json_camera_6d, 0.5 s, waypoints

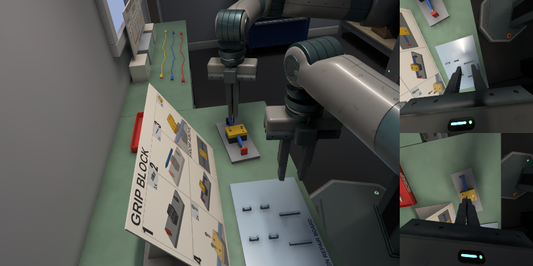R 102 -65 815, 9 77 63, 96 9 -25, 3. L 199 88 582, 9 77 64, 99 -2 -11, 30. Base. Camera 597, -9 -77 -64
{"right": {"position": [0.102, -0.065, 0.815], "rotation": [0.251, -0.635, 0.731, 0.964, 0.092, -0.251], "gripper": 0.003}, "left": {"position": [0.199, 0.088, 0.582], "rotation": [0.067, -0.643, 0.763, 0.994, -0.024, -0.108], "gripper": 0.030}, "base": [0.000, 0.000, 0.000]}

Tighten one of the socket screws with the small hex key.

{"right": {"position": [0.104, -0.066, 0.813], "rotation": [-0.778, -0.344, 0.526, 0.621, -0.545, 0.563], "gripper": 0.000}, "left": {"position": [0.199, 0.088, 0.582], "rotation": [0.067, -0.644, 0.762, 0.994, -0.023, -0.107], "gripper": 0.030}, "base": [0.000, 0.000, 0.000]}
